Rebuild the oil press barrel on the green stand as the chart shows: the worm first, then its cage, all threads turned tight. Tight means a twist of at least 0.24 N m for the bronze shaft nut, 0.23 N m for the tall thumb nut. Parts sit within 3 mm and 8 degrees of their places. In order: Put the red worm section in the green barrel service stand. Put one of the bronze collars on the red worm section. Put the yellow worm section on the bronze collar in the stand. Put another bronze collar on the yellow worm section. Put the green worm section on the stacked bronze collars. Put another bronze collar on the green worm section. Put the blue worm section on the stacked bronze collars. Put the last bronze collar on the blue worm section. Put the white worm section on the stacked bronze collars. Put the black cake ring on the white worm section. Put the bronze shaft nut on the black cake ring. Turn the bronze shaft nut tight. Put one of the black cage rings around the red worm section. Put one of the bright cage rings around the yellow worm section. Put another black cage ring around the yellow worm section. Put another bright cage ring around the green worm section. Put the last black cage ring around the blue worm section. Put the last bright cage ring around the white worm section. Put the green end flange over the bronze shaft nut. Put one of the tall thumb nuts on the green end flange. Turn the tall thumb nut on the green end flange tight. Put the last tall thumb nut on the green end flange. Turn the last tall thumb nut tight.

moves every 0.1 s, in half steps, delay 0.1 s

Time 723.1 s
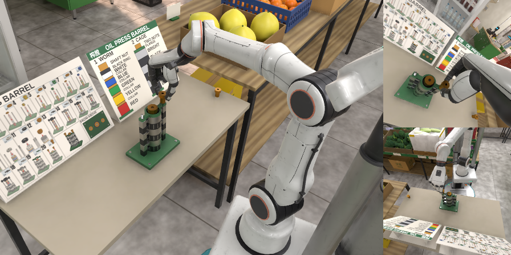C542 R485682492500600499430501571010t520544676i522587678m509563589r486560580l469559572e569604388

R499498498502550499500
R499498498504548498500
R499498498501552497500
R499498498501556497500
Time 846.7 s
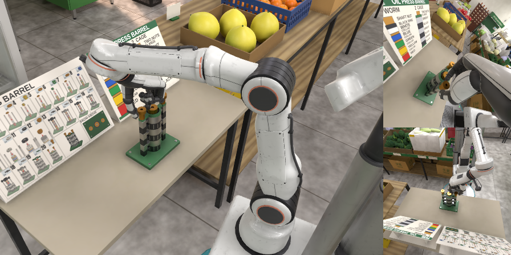C542 R469683471502600499550500587020t521538676i522596678m509562604r486557593l469555583e552606398

R504498498502428504500
R502496499502428504500
R502496499502426504500
R502498499502428504500
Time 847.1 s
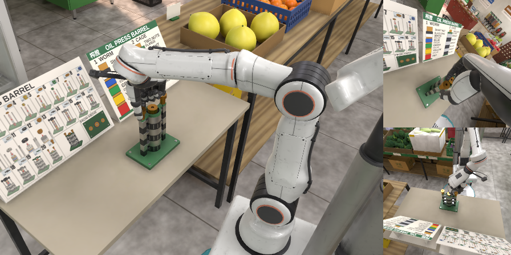C542 R468683471501600499497501600020t521538676i522596678m509562605r486557594l470555584e567604392

R504498500502430504500
R503498501499434503500
R503496501499440503500
R503496501500446504500
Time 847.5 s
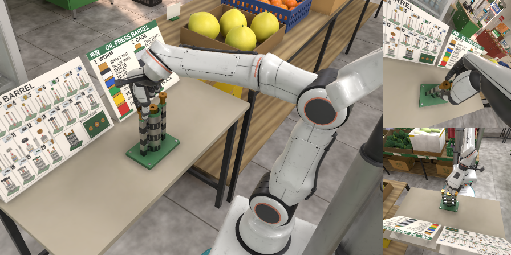C542 R468684470502600499448502585020t521538676i522596678m509562605r486557594l470555584e574605387

R503498501500450504500
R501498502500452504500
R501498502501452502500
R503498501501452502500
